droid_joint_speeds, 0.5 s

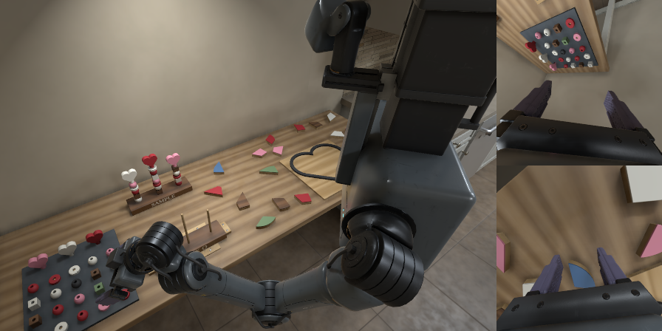R joints 83 124 -117 69 -60 15 8, -50 -789 46, 0 0 -100, -50 87 0, 62. L joints 28 -5 18 121 -24 -103 21, 578 332 298, 70 11 -71, -27 95 -12, 94. Torso joints 548. Base. Camera 178 566 903, 22 -74 -64, -96 -28 -1

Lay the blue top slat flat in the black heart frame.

[0.05, 0.02, 0.12, 0.26, -0.10, -0.19, 0.20, 0.34, 0.01, 0.00, 0.00, 0.00, 0.00, -0.01, 0.00, 0.00, -0.004, 0.000, 0.000, 0.000]
